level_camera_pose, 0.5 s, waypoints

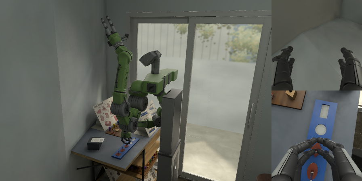R -66 1039 1808, 9 92 38, 97 0 -23, 0, tips 18 -6 146, 18 7 146, -18 8 147, -18 -11 147. L -178 -4 1402, -47 -68 56, 8 60 80, 126, tips 18 74 147, 18 -74 147, -18 -74 147, -18 74 147. Base. Camera 1099, 0 28 96, 100 -2 0
R484760702509592538597500477000t500500500i500500500m500500500r500500500 L455499600453432556508560580126t500500500i500500500m500500500r500500500 B500500500

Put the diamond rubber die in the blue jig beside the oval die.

R484760702509592538597500476007t500492500i500507500m500506500r500495500 L455499601453432556508560580126
